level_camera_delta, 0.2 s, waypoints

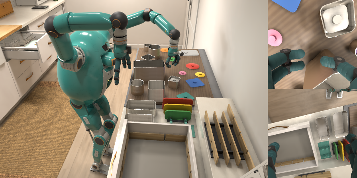R -65 492 877, 0 100 0, 28 0 96, 126, tips 0 -75 146, 12 74 147, -12 74 147. L 254 749 1417, 0 100 0, -74 0 -67, 26, tips 0 23 130, 12 -21 131, -12 -21 130. Base. Camera 1731, -1 55 83, 100 3 0

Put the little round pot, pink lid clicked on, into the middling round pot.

L537517530500500499501t500500499i500500500m500500500 B500500500
